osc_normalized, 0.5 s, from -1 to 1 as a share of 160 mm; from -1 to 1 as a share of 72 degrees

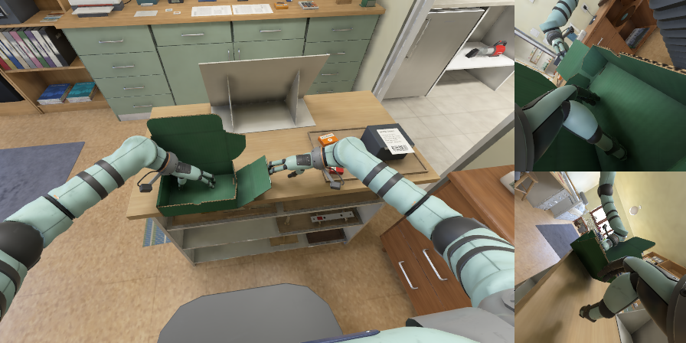R 483 -142 911, 29 40 -87, 3 91 42, 59, tips 13 4 104, 18 75 105, 3 75 105. L 494 124 873, 7 -2 -100, 2 100 -1, 81, tips 12 11 103, 18 -89 104, 3 -90 104. Base. Head -8 50. Camera 92 -11 1451, 60 -9 -79, -14 -99 1

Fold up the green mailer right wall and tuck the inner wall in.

[0.002, 0.114, 0.124, 0.000, 0.000, 0.000, -0.46, 0.000, 0.000, 0.000, 0.000, 0.000, 0.000, 0.000, 0.000, 0.000, 0.000, 0.000, 0.000, -0.002, 0.044, 0.000, -1.00, 0.000, 0.000, 0.000, 0.000, 0.000, 0.000, 0.008, 0.006, 0.004, 0.000, 0.000, 0.000, 0.000, 0.000]
